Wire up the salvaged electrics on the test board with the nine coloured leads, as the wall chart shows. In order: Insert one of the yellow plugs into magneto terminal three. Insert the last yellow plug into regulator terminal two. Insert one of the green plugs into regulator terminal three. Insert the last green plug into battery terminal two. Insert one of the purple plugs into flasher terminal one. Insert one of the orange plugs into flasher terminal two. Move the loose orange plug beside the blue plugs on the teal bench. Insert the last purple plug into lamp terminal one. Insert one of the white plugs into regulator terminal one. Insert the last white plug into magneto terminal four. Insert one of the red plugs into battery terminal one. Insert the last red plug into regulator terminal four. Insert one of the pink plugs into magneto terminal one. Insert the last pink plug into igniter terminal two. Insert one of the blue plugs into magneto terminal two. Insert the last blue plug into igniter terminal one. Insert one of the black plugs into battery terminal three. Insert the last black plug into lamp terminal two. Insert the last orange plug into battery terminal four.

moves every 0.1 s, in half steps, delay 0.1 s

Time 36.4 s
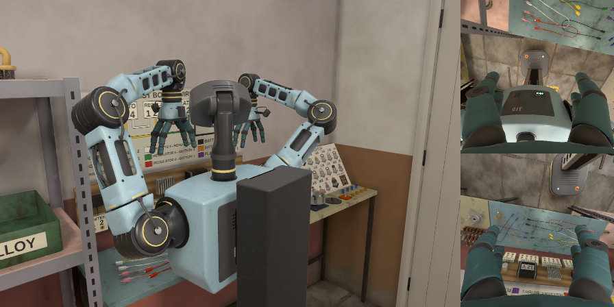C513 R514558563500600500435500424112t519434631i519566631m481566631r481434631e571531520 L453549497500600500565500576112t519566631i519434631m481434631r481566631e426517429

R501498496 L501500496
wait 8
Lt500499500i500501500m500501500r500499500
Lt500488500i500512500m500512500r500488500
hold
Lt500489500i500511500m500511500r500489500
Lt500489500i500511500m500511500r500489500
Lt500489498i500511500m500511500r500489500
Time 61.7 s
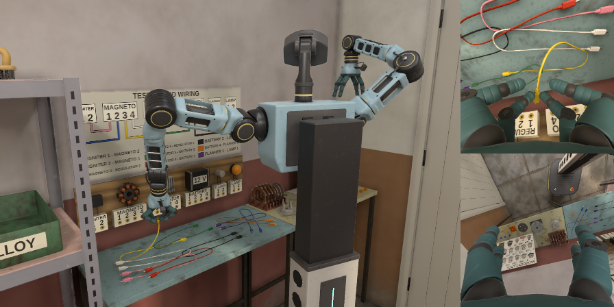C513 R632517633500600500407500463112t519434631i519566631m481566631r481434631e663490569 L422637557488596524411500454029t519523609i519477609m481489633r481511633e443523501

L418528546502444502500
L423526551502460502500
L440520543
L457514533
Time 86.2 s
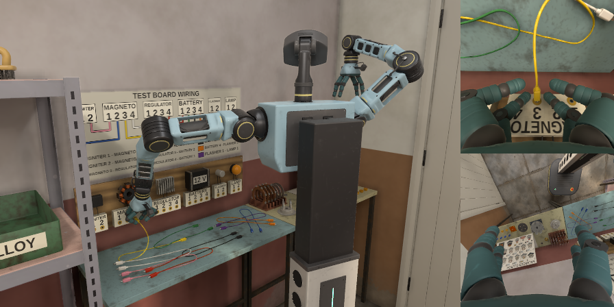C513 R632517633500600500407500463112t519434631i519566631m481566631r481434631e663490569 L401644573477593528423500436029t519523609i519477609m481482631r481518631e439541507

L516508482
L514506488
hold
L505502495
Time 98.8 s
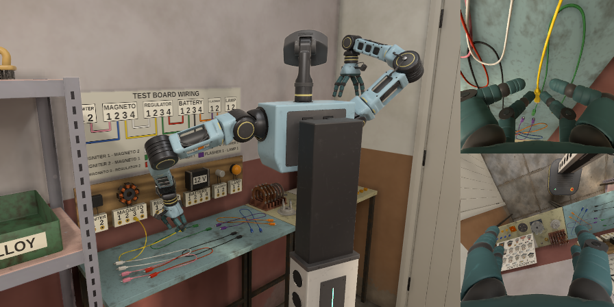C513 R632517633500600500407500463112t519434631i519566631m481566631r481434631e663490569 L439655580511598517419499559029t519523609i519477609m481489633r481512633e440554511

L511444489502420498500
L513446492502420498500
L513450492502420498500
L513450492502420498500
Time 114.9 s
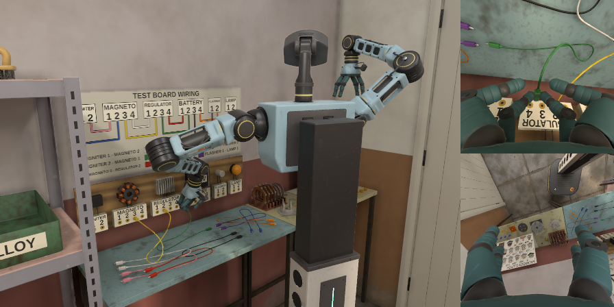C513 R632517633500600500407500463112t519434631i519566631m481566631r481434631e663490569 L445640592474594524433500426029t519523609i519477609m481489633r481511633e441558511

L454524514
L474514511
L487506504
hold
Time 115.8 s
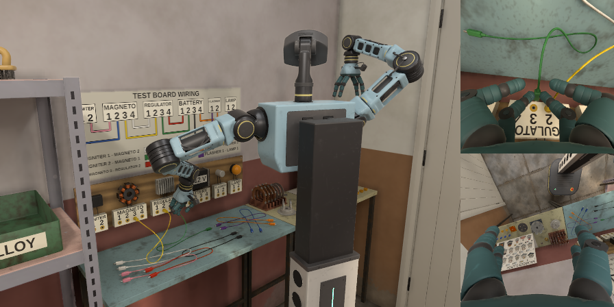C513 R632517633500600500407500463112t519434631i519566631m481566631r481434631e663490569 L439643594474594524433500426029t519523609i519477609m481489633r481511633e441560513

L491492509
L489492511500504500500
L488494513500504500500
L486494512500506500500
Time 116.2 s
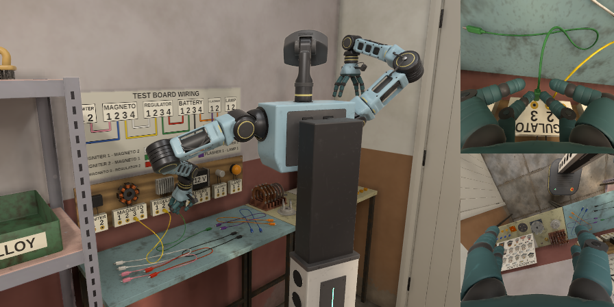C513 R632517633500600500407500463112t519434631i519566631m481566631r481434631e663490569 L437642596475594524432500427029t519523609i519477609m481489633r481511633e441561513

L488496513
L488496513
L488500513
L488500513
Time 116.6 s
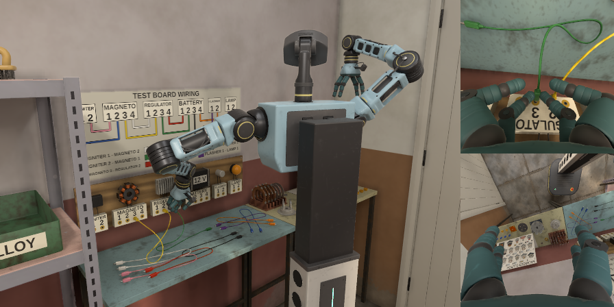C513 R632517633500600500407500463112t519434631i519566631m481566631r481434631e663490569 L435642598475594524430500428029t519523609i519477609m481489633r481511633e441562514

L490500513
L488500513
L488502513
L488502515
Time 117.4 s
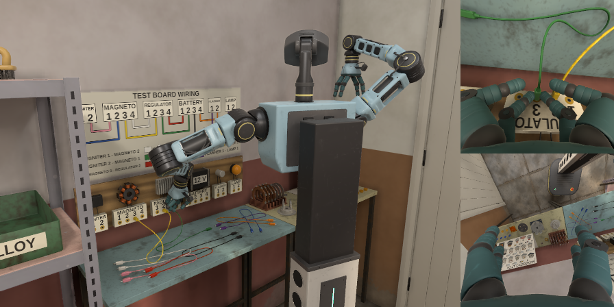C513 R632517633500600500407500463112t519434631i519566631m481566631r481434631e663490569 L433643602475594524430500428029t519523609i519477609m481489633r481512633e442565517

hold
L496502503
hold
L498500500
hold
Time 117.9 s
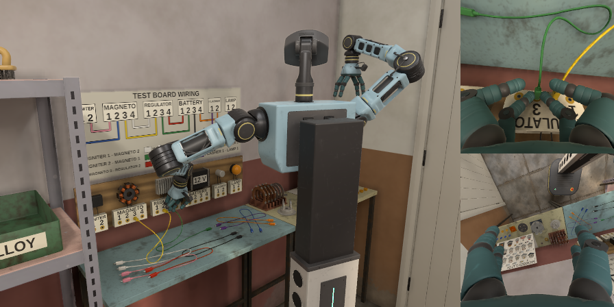C513 R632517633500600500407500463112t519434631i519566631m481566631r481434631e663490569 L433643602475594524430500429029t519523609i519477609m481489633r481512633e442565517

hold
hold
hold
Lm500493500r500505500
Lm500490500r500509500
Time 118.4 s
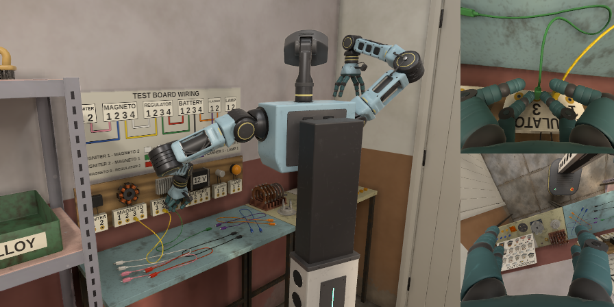C513 R632517633500600500407500463112t519434631i519566631m481566631r481434631e663490569 L433643602475594524430500429029t519523609i519477609m481489633r481512633e442565517

Lm500491499r500510500
Lm500492499r500509500
Lm500499499r500503499
Lm500502500r500501500
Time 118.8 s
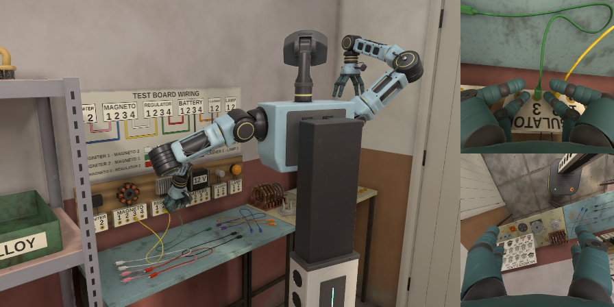C513 R632517633500600500407500463112t519434631i519566631m481566631r481434631e663490569 L432643602475594524430500429029t519523609i519477609m481479632r481519632e442565517

Lr500499500
Lr500497500
Lr500496501
Lm500501500r500498501
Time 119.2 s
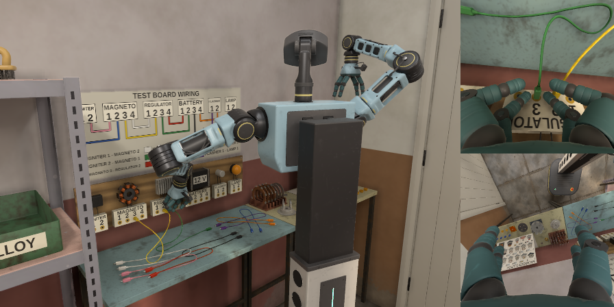C513 R632517633500600500407500463112t519434631i519566631m481566631r481434631e663490569 L432643602475594524430500428029t519523609i519477609m481482632r481517632e442565517

Lr500501500
Lm500500499r500502499
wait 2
L507490491
L516478484
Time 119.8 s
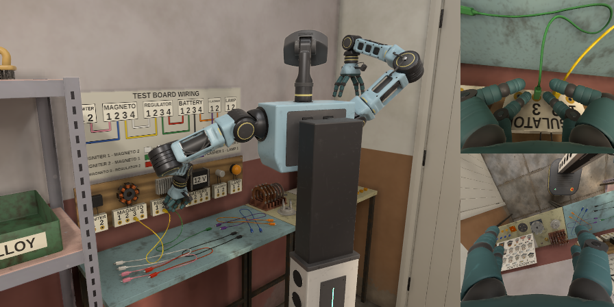C513 R632517633500600500407500463112t519434631i519566631m481566631r481434631e663490569 L432643602475594524430500428029t519523609i519477609m481482631r481518632e442564517

L534460472500504500500
L551450464500510500500
L570458475500528500500
L582474490500548500500
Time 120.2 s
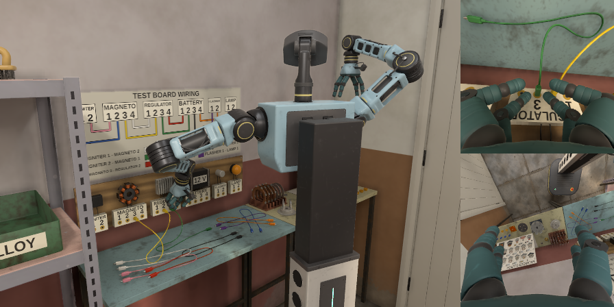C513 R632517633500600500407500463112t519434631i519566631m481566631r481434631e663490569 L436638599475594525429500430029t519523609i519477609m481482631r481518632e441560514

L584488507500566500500
L577498514500574500500
L568504517500578500500
L560506518500578500500
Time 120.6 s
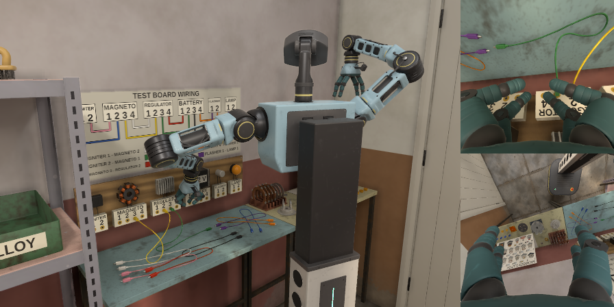C513 R632517633500600500407500463112t519434631i519566631m481566631r481434631e663490569 L449635599483594531411500454029t519523609i519477609m481482631r481518632e440556512

L556512519500578498500
L552518521500578498500
L550530520502580498500
L546540522502580500500
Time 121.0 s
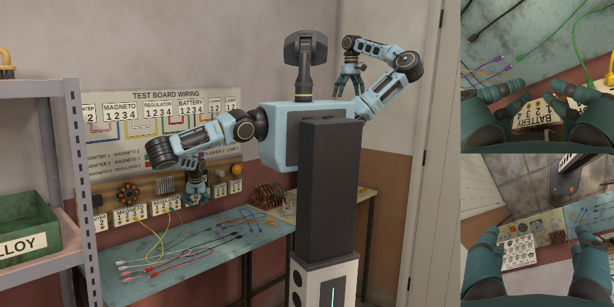C513 R632517633500600500407500463112t519434631i519566631m481566631r481434631e663490569 L459637602500594535400500500029t519523609i519477609m481482631r481518632e441560514

L538556519502578500500
L528570518502574500500
L517580512500562500500
L509580509502550500500
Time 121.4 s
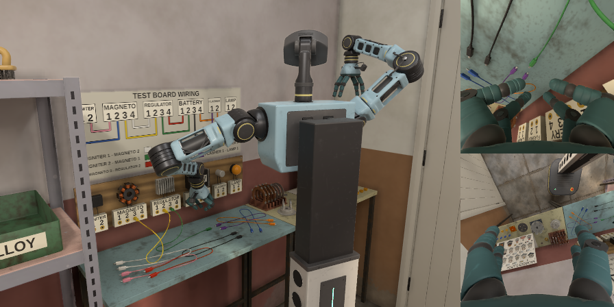C513 R632517633500600500407500463112t519434631i519566631m481566631r481434631e663490569 L465647606515594532409500541029t519523609i519477609m481482631r481518632e443567519

L504568502
L502550500502516502500
L500530498
L500516498
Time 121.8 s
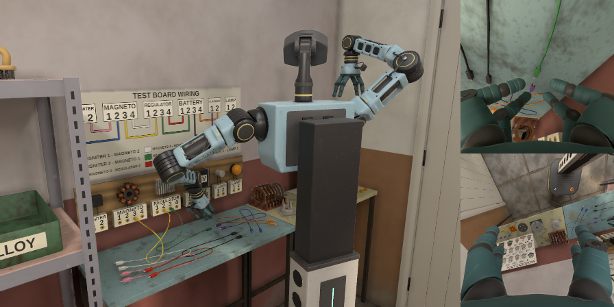C513 R632517633500600500407500463112t519434631i519566631m481566631r481434631e663490569 L466656607520593530417500556029t519523609i519477609m481482631r481518632e445572522

hold
L500502498500500500500
hold
hold
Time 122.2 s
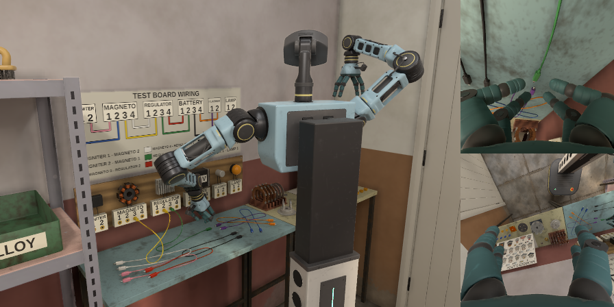C513 R632517633500600500407500463112t519434631i519566631m481566631r481434631e663490569 L466659607520593529418500557029t519523609i519477609m481482631r481518632e446573523

hold
L500504498
L500510498500502500500
L502520498500504500500
L502528498498506500500
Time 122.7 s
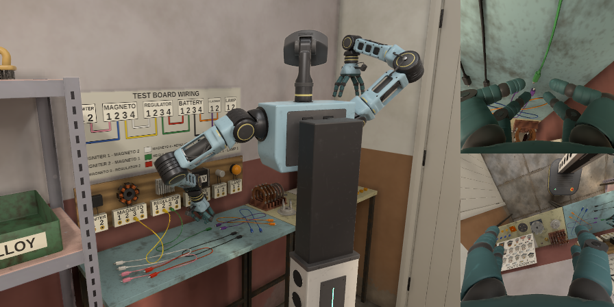C513 R632517633500600500407500463112t519434631i519566631m481566631r481434631e663490569 L466660607520593529418500557029t519523609i519477609m481482631r481518632e446574523

L502536498500506500500
L500542500500506500500
L500542498
L502536498
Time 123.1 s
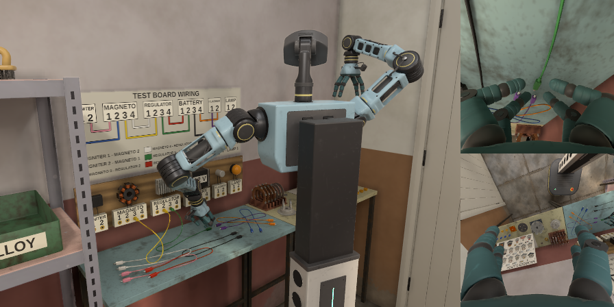C513 R632517633500600500407500463112t519434631i519566631m481566631r481434631e663490569 L466665607522593528420500560029t519523609i519477609m481482631r481518632e447576524

L500528498
L500518498
L500510498
hold
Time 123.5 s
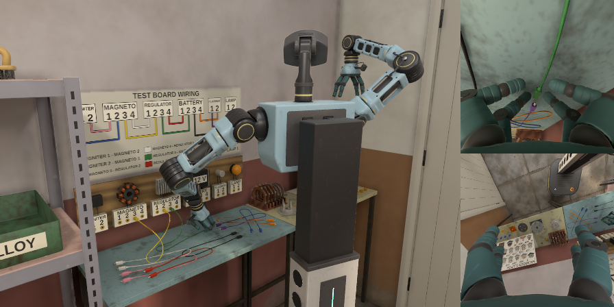C513 R632517633500600500407500463112t519434631i519566631m481566631r481434631e663490569 L466670607522593528420500560029t519523609i519477609m481482631r481518632e449579526

L502502498
hold
L500500498
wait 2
Lm500510500r500490500
hold
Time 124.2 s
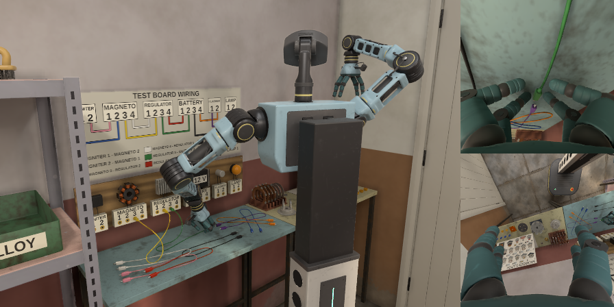C513 R632517633500600500407500463112t519434631i519566631m481566631r481434631e663490569 L466670607521594528420500560029t519523609i519477609m481483631r481516632e449579526

hold
Lm500507499r500493499
Lm500511497r500490496
Lm500514495r500486494
Lm500516494r500483493
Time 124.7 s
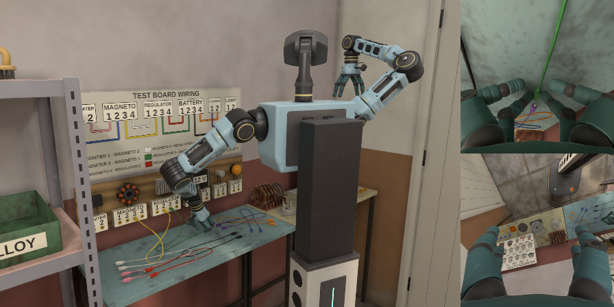C513 R632517633500600500407500463112t519434631i519566631m481566631r481434631e663490569 L466670607521594528420500560029t519523609i519477609m481488633r481512633e449579526

Lm500518492r500482492
hold
hold
L500486498
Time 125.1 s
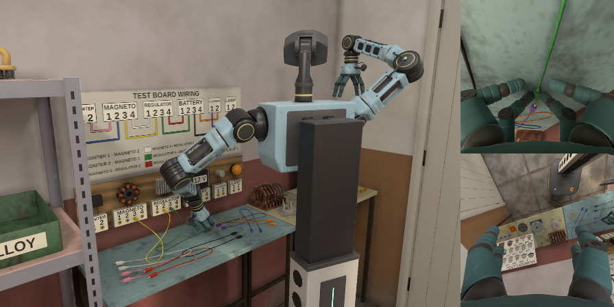C513 R632517633500600500407500463112t519434631i519566631m481566631r481434631e663490569 L466670607521594528420500560029t519523609i519477609m481489633r481511632e449579526

L500468498
L500436500
L500410498500498500500
L502390498500490500500
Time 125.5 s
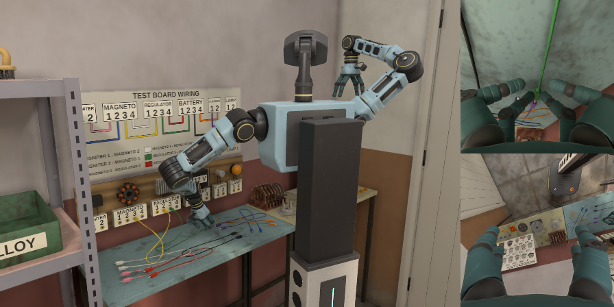C513 R632517633500600500407500463112t519434631i519566631m481566631r481434631e663490569 L466666607521594528420500560029t519523609i519477609m481489632r481511632e448577525

L504384497500480500500
L509398495500460500500
L513420494500440500500
L515440494500426498500
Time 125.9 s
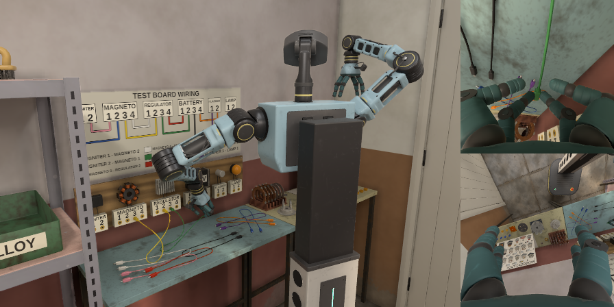C513 R632517633500600500407500463112t519434631i519566631m481566631r481434631e663490569 L466649606518594530415499552029t519523609i519477609m481489632r481511632e443568520

L517452494500420498500
L517458496500420498500
L517462496500420500500
L518464498500418500500
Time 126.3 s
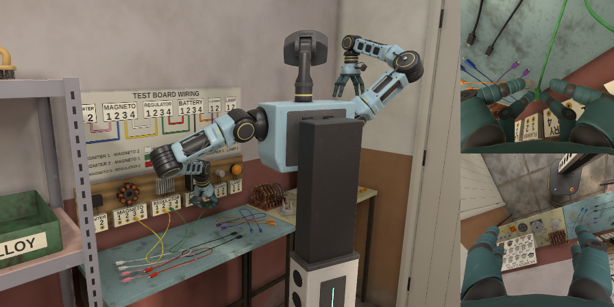C513 R632517633500600500407500463112t519434631i519566631m481566631r481434631e663490569 L469640606503594535400500509029t519523609i519477609m481489632r481511632e443567518

L518468498500418500500
L515484506502418500500
L508502513502418500500
L499516524502418500500
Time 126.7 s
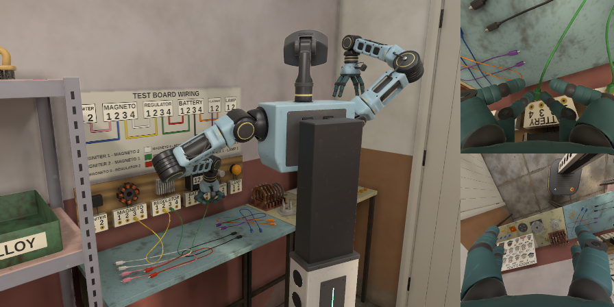C513 R632517633500600500407500463112t519434631i519566631m481566631r481434631e663490569 L471636606489594533405500470029t519523609i519477609m481489632r481511632e445571519

L492524533500422500500
L483528540500436500500
L476530545500452500500
L475528539500472502500
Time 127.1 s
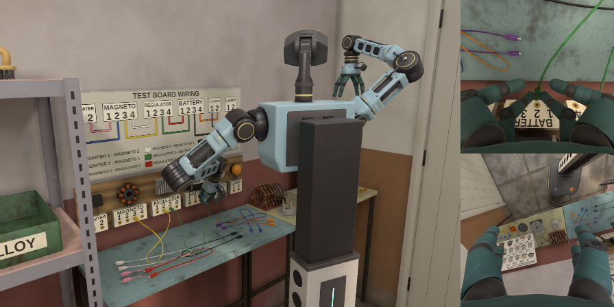C513 R632517633500600500407500463112t519434631i519566631m481566631r481434631e663490569 L469640611476594525428500431029t519523609i519477609m481489632r481511632e453584528

L476522529
L484514518
hold
L496502503
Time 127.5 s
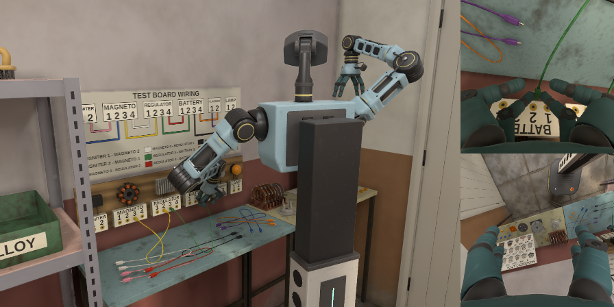C513 R632517633500600500407500463112t519434631i519566631m481566631r481434631e663490569 L466643616473594522434499425029t519523609i519477609m481489632r481511632e455586532

hold
hold
hold
L498498502
L496496503
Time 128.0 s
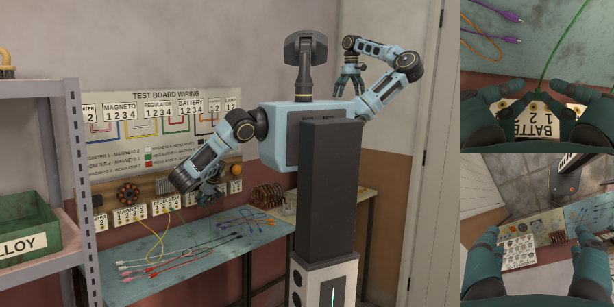C513 R632517633500600500407500463112t519434631i519566631m481566631r481434631e663490569 L465644617473594523434499425029t519523609i519477609m481489632r481511632e455586532

L491494507500500498500
L489492511
L488492513
L488494513500500498500
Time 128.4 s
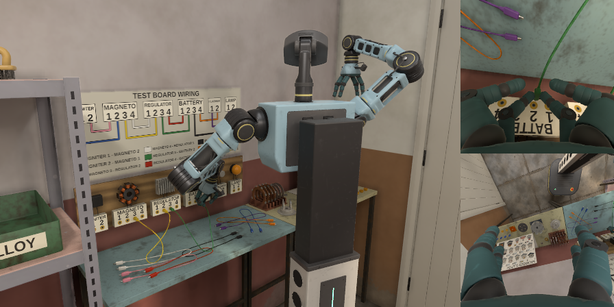C513 R632517633500600500407500463112t519434631i519566631m481566631r481434631e663490569 L464643618474594523434500425029t519523609i519477609m481489632r481511632e455585533

L488496513
L488496513
L488498513
L488500513
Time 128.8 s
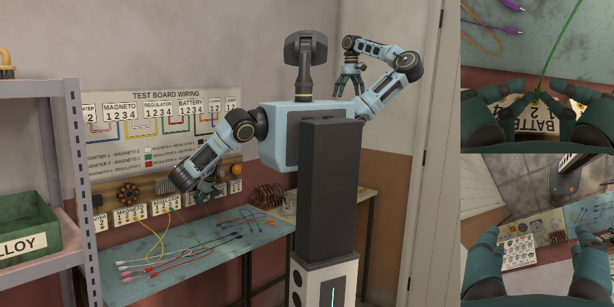C513 R632517633500600500407500463112t519434631i519566631m481566631r481434631e663490569 L462642621474594523434500425029t519523609i519477609m481489632r481511632e455585535

L488502513
L488502513
L486502512
L486502512
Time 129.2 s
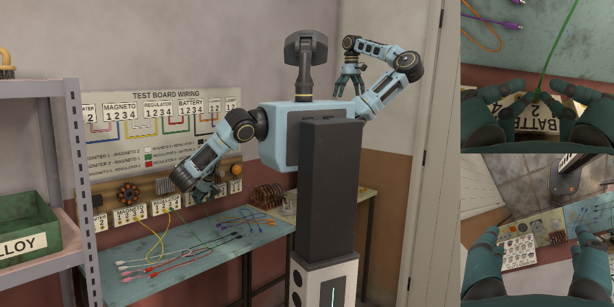C513 R632517633500600500407500463112t519434631i519566631m481566631r481434631e663490569 L461642622474594523434500425029t519523609i519477609m481489632r481511632e455585536

L486502512
L487504510
hold
hold
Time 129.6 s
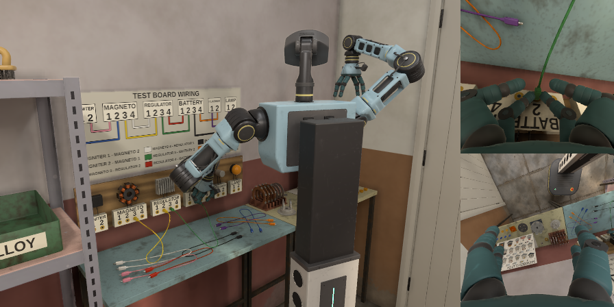C513 R632517633500600500407500463112t519434631i519566631m481566631r481434631e663490569 L460643624474594523434500425029t519523609i519477609m481489632r481512632e455585538

hold
hold
L494502501
L496500499
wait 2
